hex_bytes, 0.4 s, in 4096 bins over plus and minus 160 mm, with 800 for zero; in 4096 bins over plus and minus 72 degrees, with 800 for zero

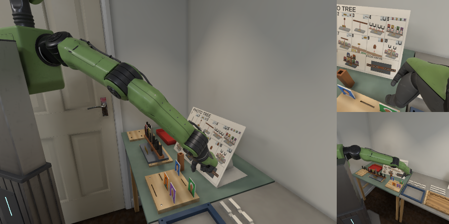R 109 431 640, -29 88 38, 92 14 38, 14, tips 15 27 124, 15 67 126, 7 44 74, -10 40 66. Base. Camera 558, -1 28 96, 100 3 0

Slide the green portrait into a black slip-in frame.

7426F577482A8417DFDBB800800800800800800800800800800800800800800800
